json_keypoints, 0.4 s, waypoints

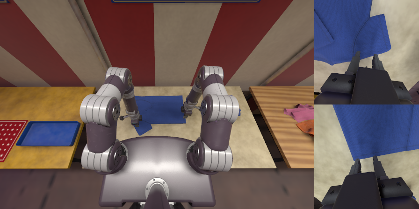R 404 -222 64, 0 0 -100, 100 0 0, 37. L 333 153 63, 0 0 -100, -100 -1 0, 37. Base. Head 0 60. Camera 10 0 916, 50 0 -87, 0 -100 0
{"right": {"points": [403.8, -222.5, 183.9, 375.8, -222.3, 63.8, 432.8, -222.6, 64.0]}, "left": {"points": [333.7, 153.1, 182.5, 304.6, 152.9, 62.6, 361.7, 153.4, 62.4]}, "base": [0.0, 0.0, 0.000], "head": [0.001, 1.049]}

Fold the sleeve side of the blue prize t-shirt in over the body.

{"right": {"points": [368.5, -222.0, 166.9, 340.4, -221.9, 46.8, 397.4, -222.2, 47.0]}, "left": {"points": [275.1, 132.4, 165.2, 245.9, 132.3, 45.4, 303.0, 132.7, 45.1]}, "base": [0.1, 0.0, 0.000]}
